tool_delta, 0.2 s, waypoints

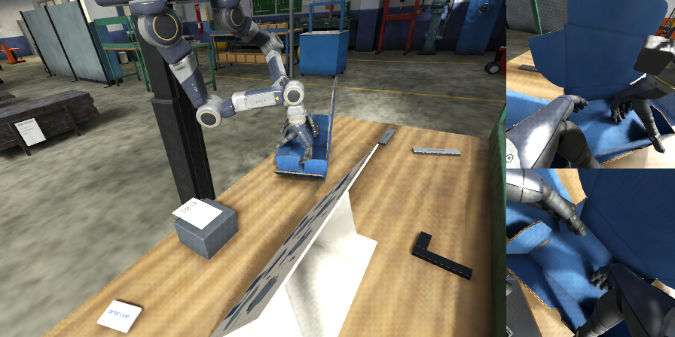R 109 480 856, -50 86 8, 86 50 -11, 96, tips 15 -18 121, 21 95 125, 4 90 125, -13 90 122, -27 90 109. L 147 448 958, -27 72 -64, -95 -9 31, 96, tips 16 21 118, 21 -115 120, 4 -114 121, -11 -113 117, -30 -114 95. Base. Camera 521, -4 53 85, 100 8 0

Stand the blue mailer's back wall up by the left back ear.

R498500514504499501486t501514505i500498501m500500500r500500500l500502500 L483496514518501516500t500500500i500500500m500500500r487493497l509506503 B500500500
